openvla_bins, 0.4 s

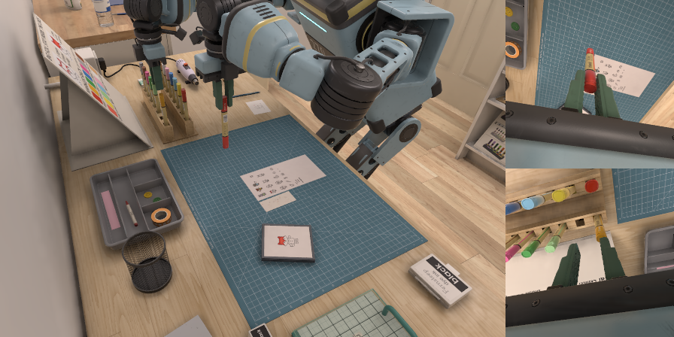R -272 -245 1001, -1 76 65, 45 59 -67, 29. L -69 -158 836, -1 76 65, 85 -34 41, 15. Base. Camera 652, 1 -76 -65

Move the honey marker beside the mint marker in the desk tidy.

132 153 136 128 128 128 66 128 128 128 128 128 128 1 128 128 128
